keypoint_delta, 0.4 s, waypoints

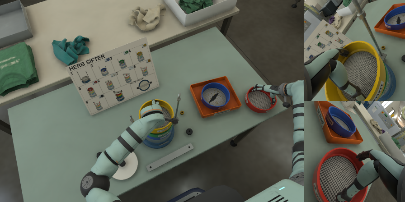R 558 1006 544, -1 100 0, -72 -1 70, 81, tips 13 -18 99, 18 97 100, 3 97 101. L 1 865 368, 10 99 -13, 11 -14 -98, 81, tips 0 18 96, 17 -110 90, 4 -110 92. Base. Camera 1062, -3 89 46, 100 3 0

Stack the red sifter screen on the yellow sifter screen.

R499534499501499501501499501t500500501i500500500m500500500 L500510501498503506498497507t511533465i506490491m495477476 B500500500
